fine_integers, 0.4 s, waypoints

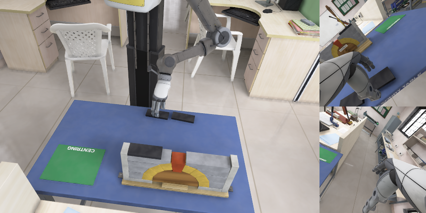R 488 -377 495, 0 0 -100, 100 0 0, 104, tips 9 -10 133, 25 112 135, 7 113 135, -11 113 131. L 353 292 42, 0 0 -100, -98 -19 0, 69, tips 12 -8 134, 26 -93 135, 7 -93 135, -11 -43 71. Base. Camera 1141 606 799, -70 -27 -66, -39 92 4
48840,-37657,49520,-22203,-22202,18,10370,876,-997,13307,2490,11225,13492,653,11268,13534,-1139,11308,13135,35338,29167,4182,-24237,19971,12,6914,1158,-782,13389,2587,-9295,13535,680,-9337,13546,-1067,-4333,7145,0,0,0

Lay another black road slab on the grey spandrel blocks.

48823,-37680,49515,-22212,-22210,24,10370,877,-993,13308,2491,11222,13493,654,11266,13535,-1140,11305,13136,35442,29236,3100,-24354,19878,-7,6162,1208,-1132,13389,2587,-8995,13535,680,-8987,13546,-1071,-4385,7146,-6,4,-1
